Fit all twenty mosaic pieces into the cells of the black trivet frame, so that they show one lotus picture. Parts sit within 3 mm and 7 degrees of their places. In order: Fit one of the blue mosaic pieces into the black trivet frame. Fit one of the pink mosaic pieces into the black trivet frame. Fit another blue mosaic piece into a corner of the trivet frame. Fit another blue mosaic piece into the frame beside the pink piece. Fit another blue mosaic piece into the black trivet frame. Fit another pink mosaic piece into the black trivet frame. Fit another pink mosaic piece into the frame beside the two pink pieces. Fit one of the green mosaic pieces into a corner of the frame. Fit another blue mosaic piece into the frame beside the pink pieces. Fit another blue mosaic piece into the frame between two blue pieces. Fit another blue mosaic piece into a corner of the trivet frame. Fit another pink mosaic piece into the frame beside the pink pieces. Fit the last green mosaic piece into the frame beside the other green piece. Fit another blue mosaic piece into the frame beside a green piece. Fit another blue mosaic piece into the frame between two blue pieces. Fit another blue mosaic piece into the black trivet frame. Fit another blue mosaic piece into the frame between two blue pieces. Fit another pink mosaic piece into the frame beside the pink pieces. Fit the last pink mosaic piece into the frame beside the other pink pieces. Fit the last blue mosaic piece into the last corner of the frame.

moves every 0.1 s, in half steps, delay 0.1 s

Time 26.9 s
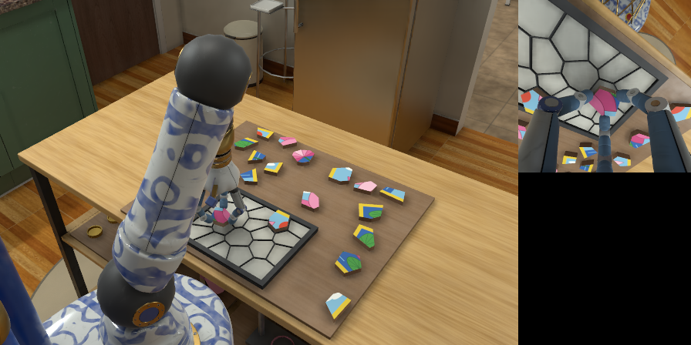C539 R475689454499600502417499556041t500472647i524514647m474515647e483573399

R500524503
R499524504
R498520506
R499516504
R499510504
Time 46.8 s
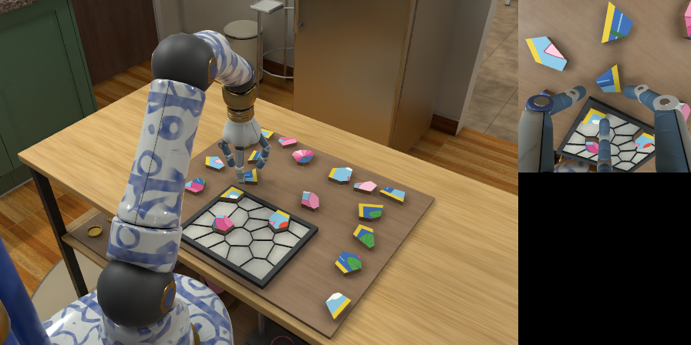C539 R487687494500600501579501438063t500461647i534520647m466520647e470587430

R509524522498508499500
R506520515
hold
hold
hold
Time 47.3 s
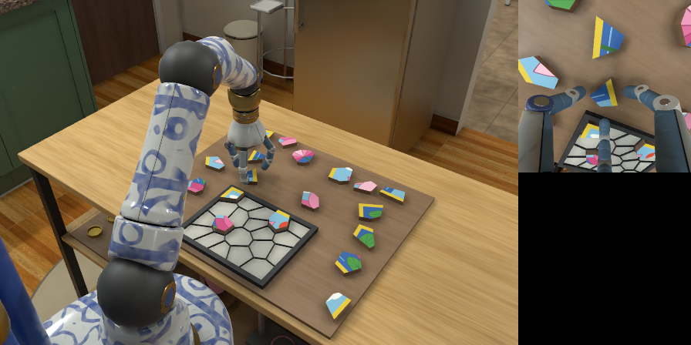C539 R489691497501600500576500435063t500461647i534520647m466520647e470590433

hold
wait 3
R500512507t500505500i496498500m504498500
R500522507499502502500
R500524507t500505500i496498500m504498500
R501522506t500505500i496498500m504498500
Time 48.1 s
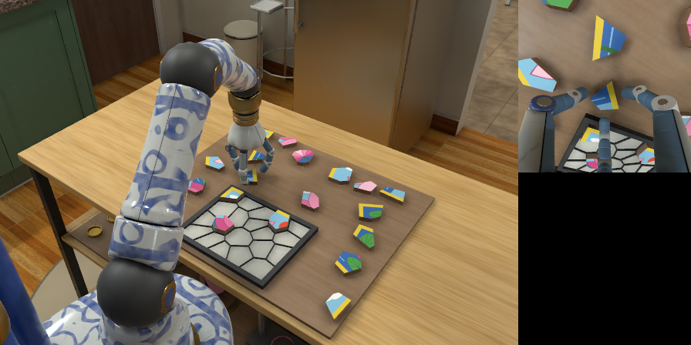C539 R489694497500600500575500434055t500465647i531518647m469518647e471592434

R499516504t500505500i496498500m504497500
R499512504t500505500i496498500m504497500
R501508506t500505500i496498500m504497500
Rt500505500i496498500m505498500
Rt500505500i496498500m505498500
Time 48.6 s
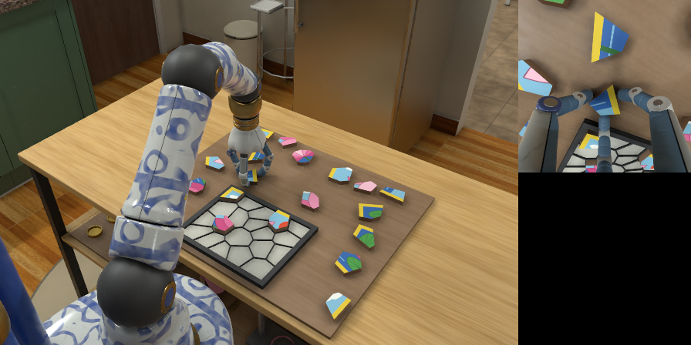C539 R489696497500600500575500434041t500473646i525515647m475514647e471593435

Rt500505500i496497500m505498500
Rt500499500i496497500m500499500
Rt500501499i499499499m502498499
Rt500505498i495497498m506496497
R499504504t500510497i491496496m511494496
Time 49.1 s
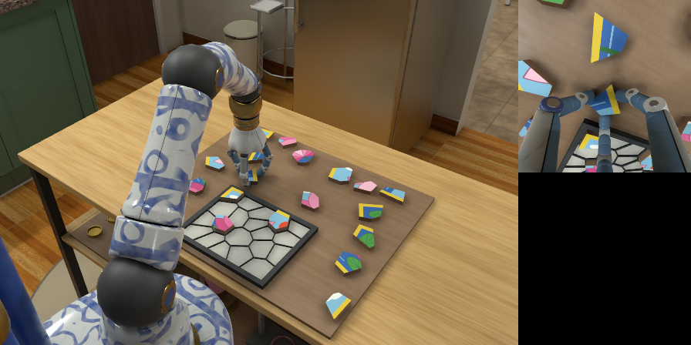C539 R489696497500600500575500434036t500475646i523513646m477513647e471593435

R499500504t500510497i489494496m512493495
R499486504
R500472503500498500500
R495468496500486500500
R491470488500472500500
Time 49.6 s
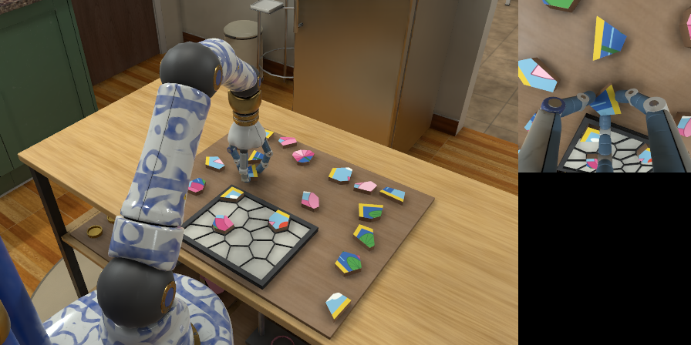C539 R489691497500600500578500437034t500476646i522513646m478514646e470590433

R484480478501452498500
R480488467500436497500
R473494459500422497500
R471500455501412498500
R471502453501408498500e516454429
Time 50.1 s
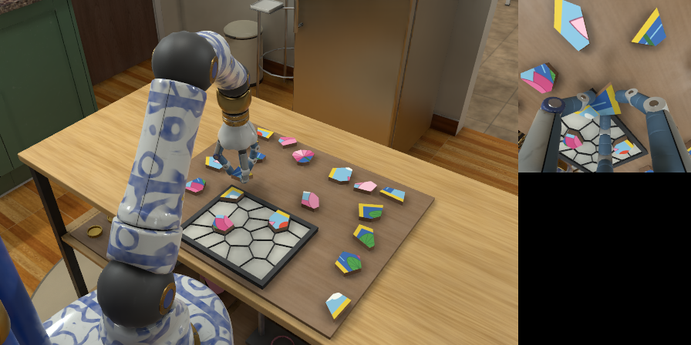C539 R483688487502600503600499493034t500476646i522513646m478514646e470581423

R469504451501408498500i490495496m510491496
R468504453500410500500
R469504454500410500500
R469504454502408501500
R471504453502408501500
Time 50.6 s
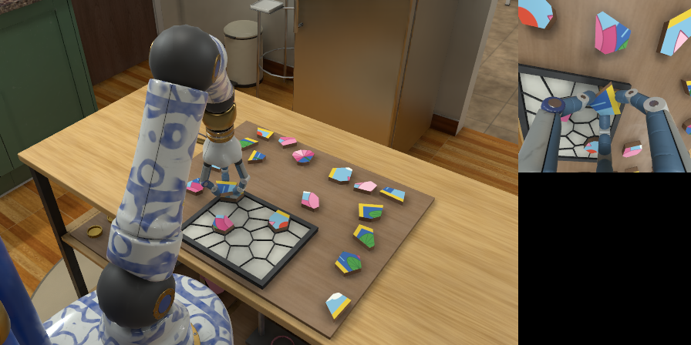C539 R474688472499600507566496575034t500476647i522513646m477513647e472575412

R468502453500408503500
R469504454500410503500
R473508459500420503500
R479512469500434503500
R485514481500452503500e512488464
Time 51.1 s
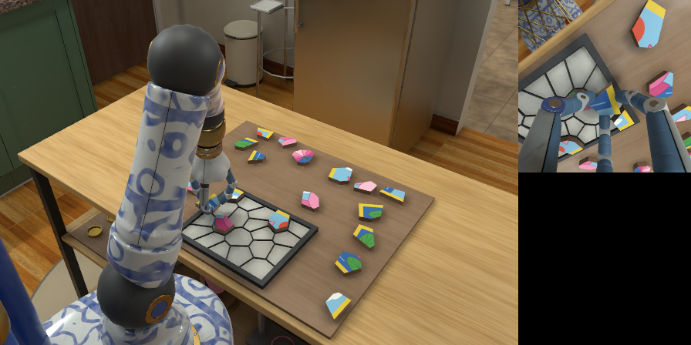C539 R467689461493600506501494600034t500476647i522513646m477513647e474571403

R490512490499470502500
hold
hold
R498504506499500502500
hold
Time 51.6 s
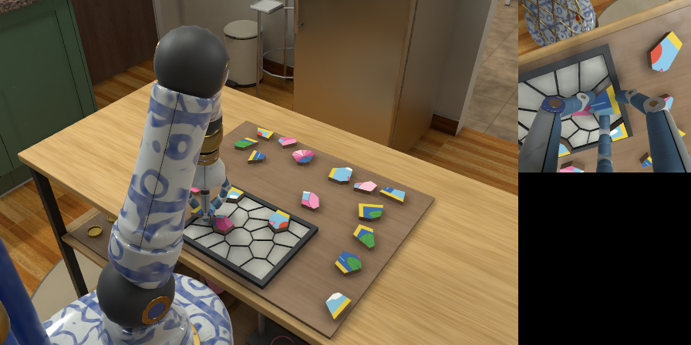C539 R466689459492600505491495599034t500476647i522513646m477513647e476571403

hold
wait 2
R499510504
R498518503
R498522503500498500500
R499520504
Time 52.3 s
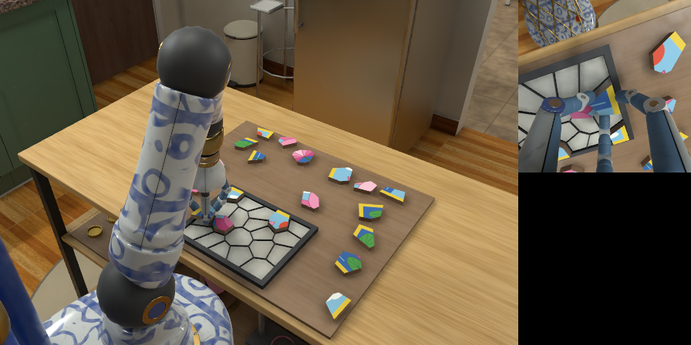C539 R466692459492600505491495599034t500476647i522513646m477513647e476572405

R499518504
R499514504
hold
R499506504
hold
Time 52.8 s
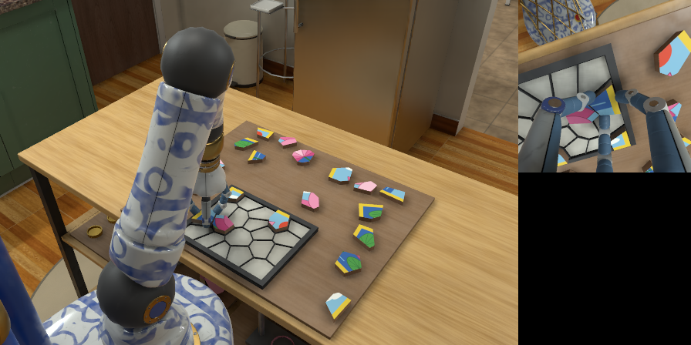C539 R466694459492600505491495599034t500476647i522513646m477513647e477573406

hold
Rt500507497i493495497m509494496
Rt500502499i498498499m503498499
R498506506t500499500i501500500m499500500
R499502504t500499500i501501500m499501500
R499488504t500498500i501501500m498501500
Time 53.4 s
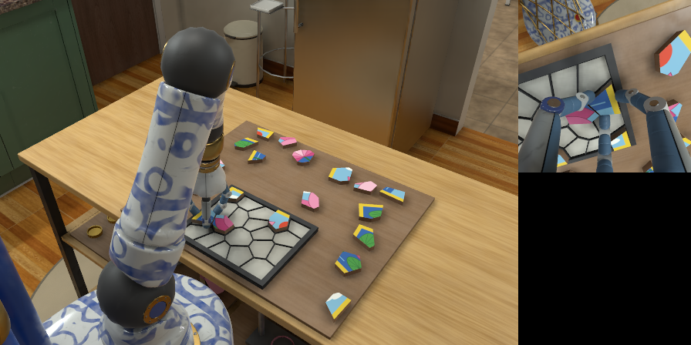C539 R466694459492600505491495599037t500475647i523513646m476514647e477573406

R501474506500502500500t500498500i502502500m498501500
R517470508500506500500t500494500i505503500m495502500
R539474512500512500500t500489500i510506500m491505500
R570486518498520499500i507504500m493504500
R594498521498528499500i505503500
